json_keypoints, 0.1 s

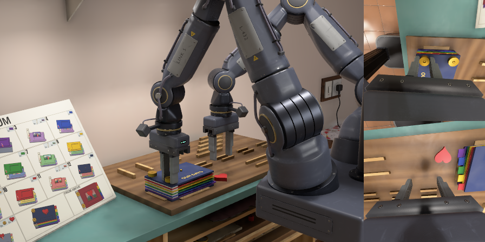R 417 33 74, 0 0 -100, -1 100 0, 60. L 369 286 78, 0 0 -100, 100 -5 0, 24. Base. Camera -524 1078 519, 71 -67 -24, -69 -73 -2
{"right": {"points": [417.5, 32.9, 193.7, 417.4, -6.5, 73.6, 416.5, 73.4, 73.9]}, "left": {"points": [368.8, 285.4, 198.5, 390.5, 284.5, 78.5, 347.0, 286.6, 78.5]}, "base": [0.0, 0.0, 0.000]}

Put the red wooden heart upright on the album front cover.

{"right": {"points": [417.5, 33.0, 193.5, 417.5, -6.6, 73.4, 416.6, 73.3, 73.7]}, "left": {"points": [369.1, 285.5, 198.7, 377.4, 280.0, 78.7, 360.7, 291.1, 78.7]}, "base": [0.1, 0.0, 0.000]}
